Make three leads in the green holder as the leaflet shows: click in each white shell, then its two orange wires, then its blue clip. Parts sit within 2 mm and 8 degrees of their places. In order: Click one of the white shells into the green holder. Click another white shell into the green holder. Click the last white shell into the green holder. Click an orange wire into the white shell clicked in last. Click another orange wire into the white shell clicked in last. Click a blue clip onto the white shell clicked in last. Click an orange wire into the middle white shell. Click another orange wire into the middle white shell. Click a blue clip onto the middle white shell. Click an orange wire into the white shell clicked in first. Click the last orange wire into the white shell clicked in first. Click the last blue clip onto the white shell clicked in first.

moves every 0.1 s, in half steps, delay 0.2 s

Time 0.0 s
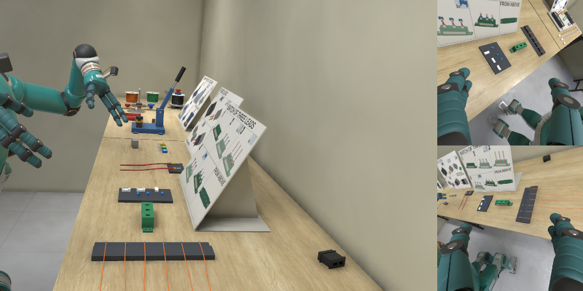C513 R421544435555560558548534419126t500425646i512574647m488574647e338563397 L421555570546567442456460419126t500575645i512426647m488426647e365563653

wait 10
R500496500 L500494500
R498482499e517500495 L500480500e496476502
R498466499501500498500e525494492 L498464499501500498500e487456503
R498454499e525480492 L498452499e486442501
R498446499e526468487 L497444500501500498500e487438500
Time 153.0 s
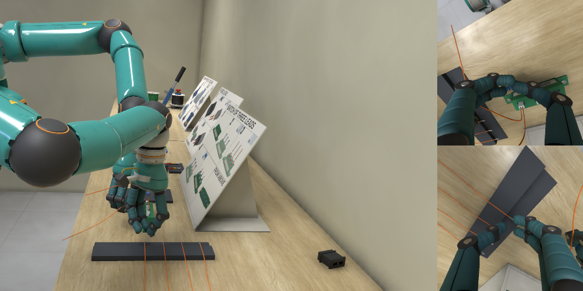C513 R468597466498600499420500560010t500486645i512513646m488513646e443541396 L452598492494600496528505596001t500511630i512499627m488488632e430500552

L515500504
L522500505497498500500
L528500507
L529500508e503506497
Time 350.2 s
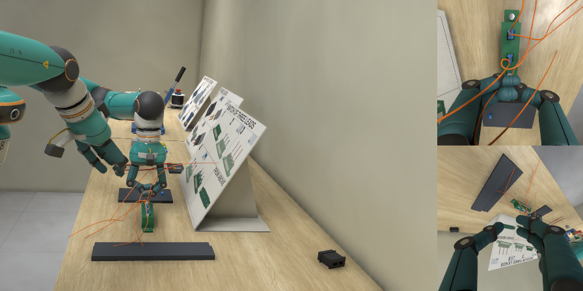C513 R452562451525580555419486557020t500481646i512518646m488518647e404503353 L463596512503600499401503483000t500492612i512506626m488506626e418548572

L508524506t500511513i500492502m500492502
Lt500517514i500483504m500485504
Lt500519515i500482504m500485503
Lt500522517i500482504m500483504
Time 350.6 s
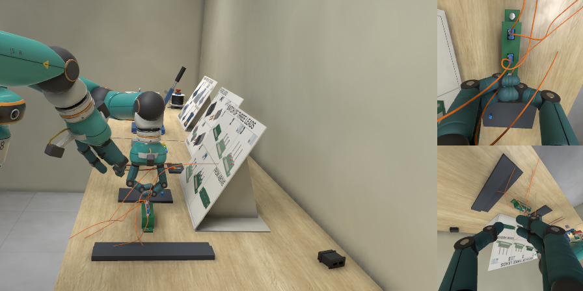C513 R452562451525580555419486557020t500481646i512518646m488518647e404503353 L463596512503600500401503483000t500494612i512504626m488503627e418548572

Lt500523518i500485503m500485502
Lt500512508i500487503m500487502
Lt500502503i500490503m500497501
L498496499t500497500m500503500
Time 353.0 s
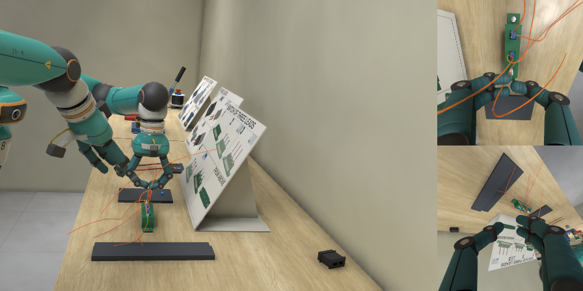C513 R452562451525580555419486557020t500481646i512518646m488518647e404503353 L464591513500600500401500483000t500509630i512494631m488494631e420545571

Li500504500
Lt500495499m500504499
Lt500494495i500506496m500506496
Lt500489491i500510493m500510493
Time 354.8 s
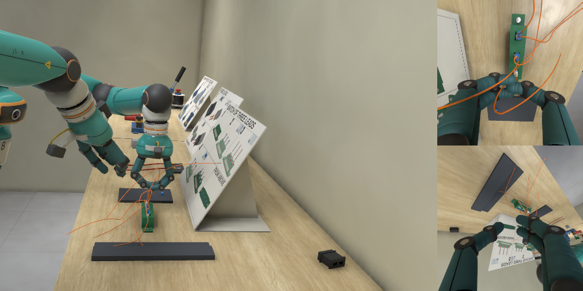C513 R452562451525580555419486557020t500481646i512518646m488518647e404503353 L466592513500600500401500483000t500503628i512500630m488500630e420545570

L499528502
L499532502t500490496i500509495m500509495
L496538502t500491497i500508496
L495542503m500508496
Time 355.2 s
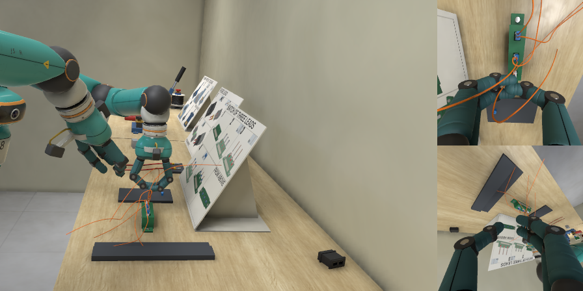C513 R452562451525580555419486557020t500481646i512518646m488518647e404503353 L465593512501600499401501483000t500501624i512502628m488502628e419546570

L495546503
L495546503
L495544503t500493500
Lt500497507
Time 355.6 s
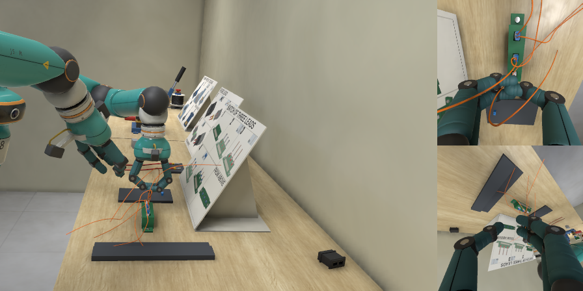C513 R452562451525580555419486557020t500481646i512518646m488518647e405503353 L465593512502600499401502483000t500500622i512502626m488502627e419547571

Lt500501512m500504498
L511522506
hold
hold
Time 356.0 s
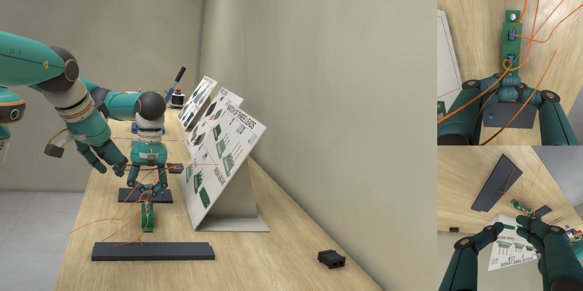C513 R451562451525580555419486557020t500481646i512518646m488518647e404503353 L463596512502600499401502483000t500493613i512506626m488506626e418548571

L508524506
L506524505
hold
L506524505
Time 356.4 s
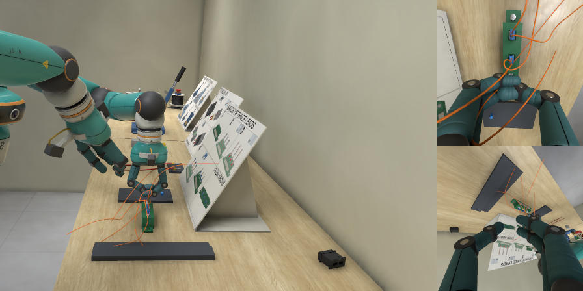C513 R452562451525580555419486557020t500481646i512518646m488518647e404503353 L463596512503600499401502483000t500493613i512506626m488506627e418548571

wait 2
Lt500502511i500503498
Lt500506511i500497500m500498500
Lt500514513i500487503m500488503
Lt500518514i500482504m500482504
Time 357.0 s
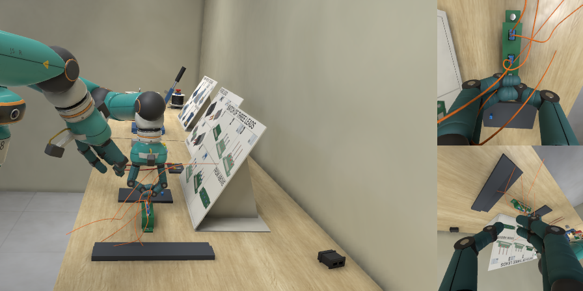C513 R452562451525580555419486557020t500481646i512518646m488518647e404503353 L463596512503600499401503483000t500492612i512506626m488506627e418549571

Lt500519516i500481505m500481504
Lt500522518i500486503m500484503
Lt500521516i500494501
Lt500521514i500499500m500498500
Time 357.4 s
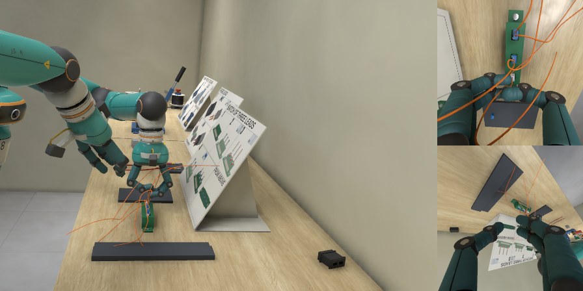C513 R452562451525580555419486557020t500481646i512518646m488518647e404503353 L464597512502600500401502483000t500501616i512491630m488492630e418548571

Lt500517511m500502500
L497498497
L496488499
L494480498t500506504
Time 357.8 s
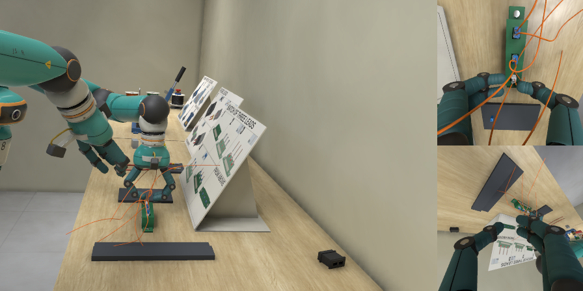C513 R452562451525580555419486557020t500481646i512518646m488518647e404503353 L464598513501600500402501483017t500518630i512485631m488483631e418549571

L494476498t500504503
L494478498t500502502
L494480498t500499500
L496488499t500497498
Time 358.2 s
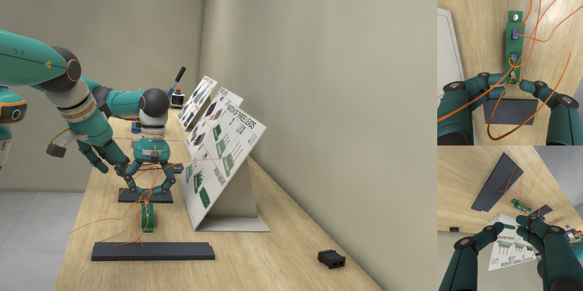C513 R452562451525580555419486557020t500481646i512518646m488518647e404503353 L464594513500600500402500483020t500523634i512486631m488486631e419547571

L500496500t500492495
hold
Lt500495497
hold
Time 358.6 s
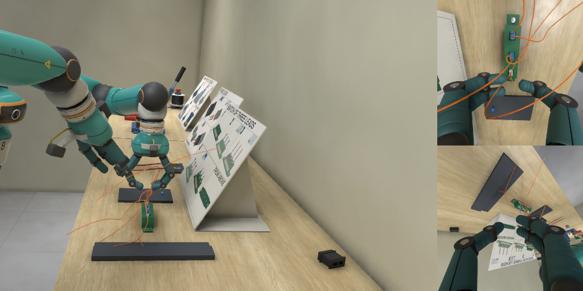C513 R452562451525580555419486557020t500481646i512518646m488518647e404503353 L463590512500600500401500483018t500521633i512486631m488486631e419546571

Lt500496499i500504500m500505500
Lt500495500i500505500
Lt500495500i500505500m500506500
Lt500496500i500505500m500506500
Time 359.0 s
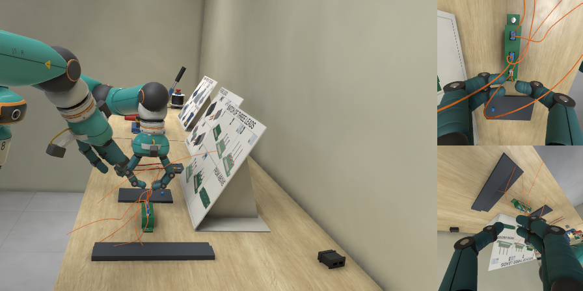C513 R452562451525580555419486557020t500481646i512518646m488518647e404503353 L464591512500600500401500483013t500516630i512486631m488486631e420546571

Lt500496500i500505500m500506500
Lt500496500i500505500m500506500
Lt500496499i500505499m500506499
Lt500495499i500505499
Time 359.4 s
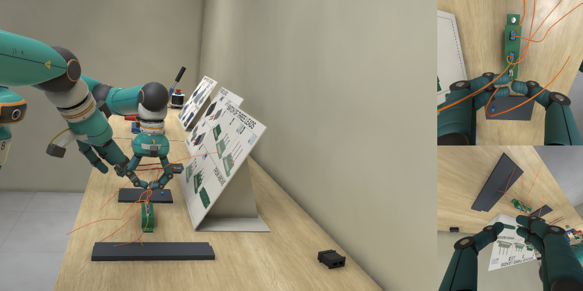C513 R452562451525580555419486557020t500481646i512518646m488518647e404503353 L464591512500600500401500483000t500510630i512493631m488494631e420546571

L503500500t500495500i500505500
L504500501
L506502502t500499499i500501500m500501499
L504504501t500495496i500504497m500505497
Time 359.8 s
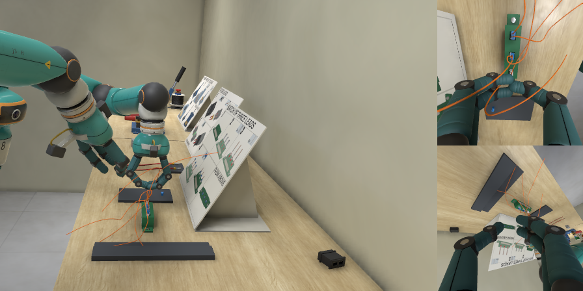C513 R452562451525580555419486557020t500481646i512518646m488518647e404503353 L464591512500600500401500483000t500506630i512497631m488498631e420546571

L503508500t500490492i500508494m500510494
L503512500t500486489i500512492m500513492
L500516500t500486489
L499516502t500487490
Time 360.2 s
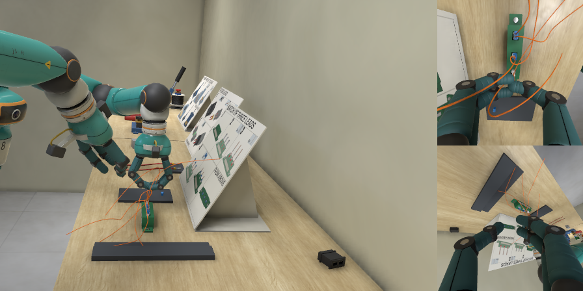C513 R452562451525580555419486557020t500481646i512518646m488518647e404503353 L465591512500600500401500483000t500505630i512498631m488498631e420546570

L497516500t500488491
L497518500
L497520500
L496520502t500489492i500509494e497502503
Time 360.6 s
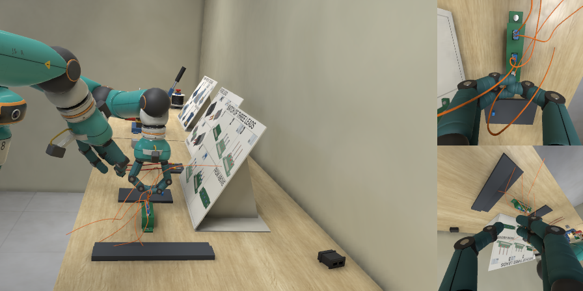C513 R452562451525580555419486557020t500481646i512518646m488518647e404503353 L464594512500600500401500483000t500503628i512500630m488500630e419547570

L496522502t500491495i500507496m500508495
L497522503t500494498i500505497m500506497
L497522503t500497501i500503499m500504499
Lt500498501i500502499m500503499
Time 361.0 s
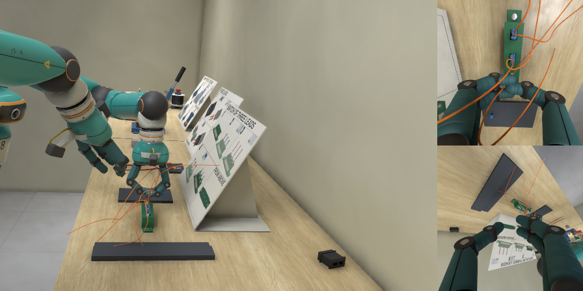C513 R452562451525580555419486557020t500481646i512518646m488518647e404503353 L464596512501600499401501483000t500502626i512500629m488501629e418547571

Li500503499
Lt500497501m500504499
Li500504499m500504499
Lt500496501
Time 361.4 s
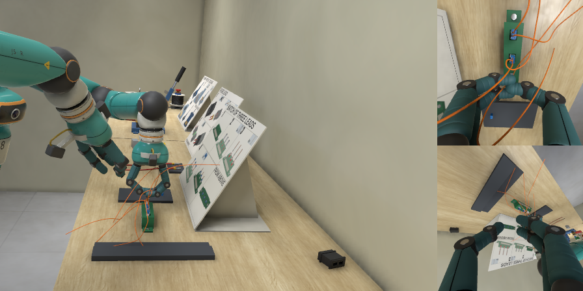C513 R452562451525580555419486557020t500481646i512518646m488518647e405503353 L464596512501600499401501483000t500502625i512500629m488501629e418548571

Lt500496500m500505498
Lt500495500i500505498
Lm500506498
Lt500494499i500506498
Lm500506497
Li500506497m500507497
Lt500493498i500507497
hold
Lt500495500i500505498m500505498
Lt500497501i500503499m500503499
Lt500500502i500501500m500502500
L497522503
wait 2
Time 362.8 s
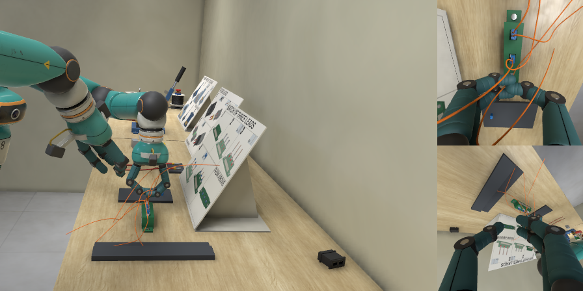C513 R452562451525580555419486557020t500481646i512518646m488518647e404503353 L464596512501600499401501483000t500502625i512500629m488501629e418548571

Lt500498502i500502500
hold
Li500503500m500503500
Lt500497501m500503499
Lm500504499
Lt500496501i500504499
hold
Lt500495500m500505498
Li500505498
Lm500506498
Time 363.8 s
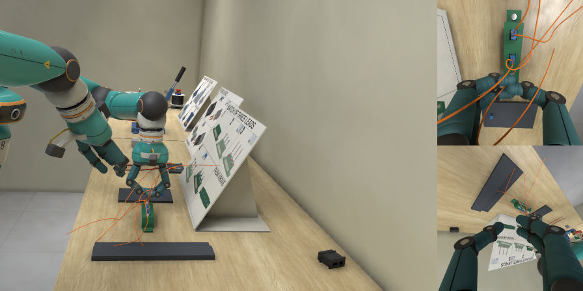C513 R452562451525580555419486557020t500481646i512518646m488518647e404503353 L464596512501600499401501483000t500502625i512500629m488501629e418548571

Lt500494499i500506497m500506497
hold
Lt500493498i500507497m500507497
hold
Lm500508497
Lt500492497i500508496m500508496
hold
Lt500491497
Lt500493498i500507497
Lt500494498i500505497m500506497
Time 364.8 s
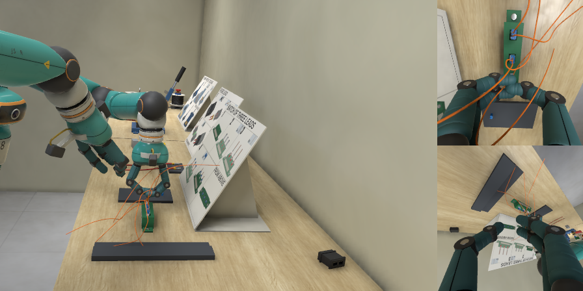C513 R452562451525580555419486557020t500481646i512518646m488518647e404503353 L464596512501600499401501483000t500502625i512500628m488501629e418548571

L500516503t500500501i500498500m500500499
L500510503t500510504i500487502m500490501
L502496501t500516506i500485503m500485502
L503476500500500500500t500518506i500484503m500485502
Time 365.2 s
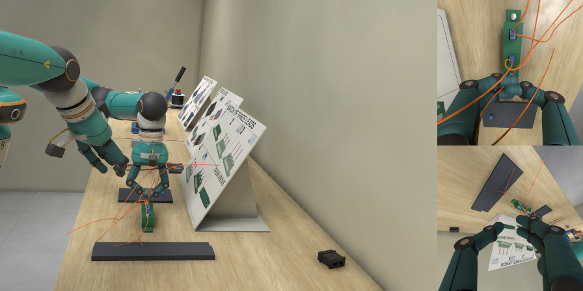C513 R452562451525580555419486557020t500481646i512518646m488518647e404503353 L463596512501600499401501483000t500501624i512503628m488501628e418548571

L503454500t500519507i500486504
L502446501498502499500t500513503i500493501m500494501e512462507
R500502500 L503448505498510496500t500503501e511450519
L503458513498524493500t500497499e503460528
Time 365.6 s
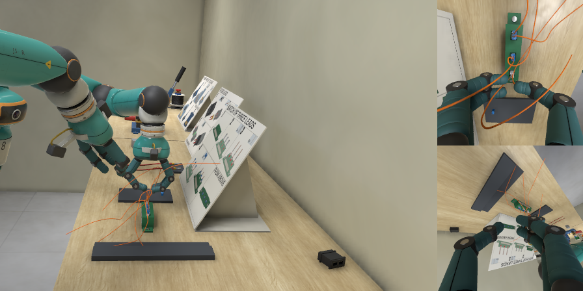C513 R452562451525580555419486557020t500481646i512518646m488518647e404503353 L464591512501600499401501483013t500517629i512487630m488486630e419545571

L499476520496544486500i500499500
L497490529495560481500
L496496533496566476500
L495502532499568476500t500499500
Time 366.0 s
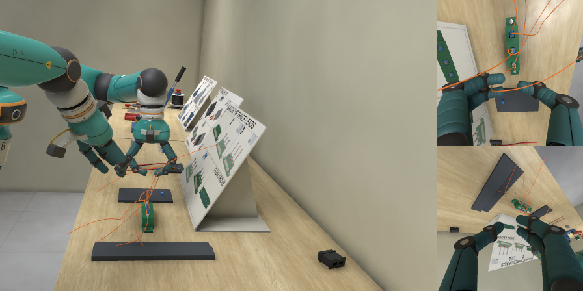C513 R452562451525580555419486557020t500481646i512518646m488518647e404503353 L464582515507600497400507502017t500519630i512484630m488484630e420538577

L497508526501568473500
L500514523505568471500e458512548
L501520521508568471500
L502522520510568469500
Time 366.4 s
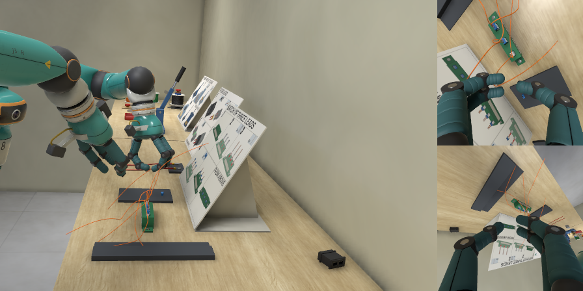C513 R452562451525579555419486557020t500481646i512518646m488518647e404503353 L464581521520597490413523544016t500517630i512484630m488484630e412537590

L502522520512564466500
L502520520515562466500
L502520517516560467500
L501520514518554468500
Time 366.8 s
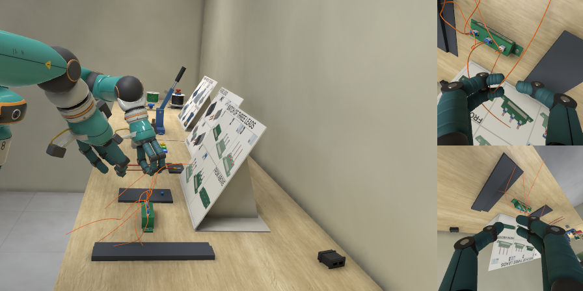C513 R452562451525580555419486557020t500481646i512518646m488518647e404503353 L465586525538591481458535584016t500517630i512484631m488484630e403539599

L501514511513538477500
L499508507507522485500
L500504503
hold
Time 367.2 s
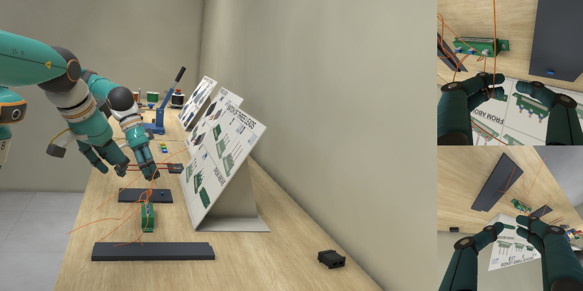C513 R452562451525580555419486557020t500481646i512518646m488518647e404503353 L465589528549584475500529596016t500517630i512484631m488484630e396538605

hold
hold
hold
hold
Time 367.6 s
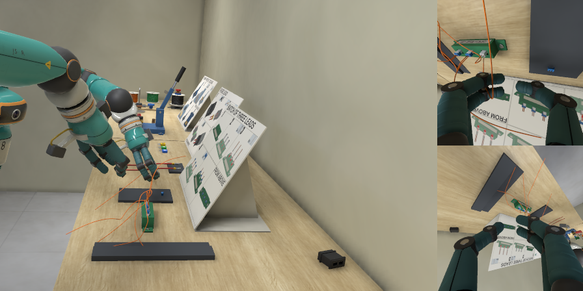C513 R452562451525580555419486557020t500481646i512518646m488518647e404503353 L465589529550582474505527596016t500517630i512484631m488484630e395539606

hold
hold
hold
hold
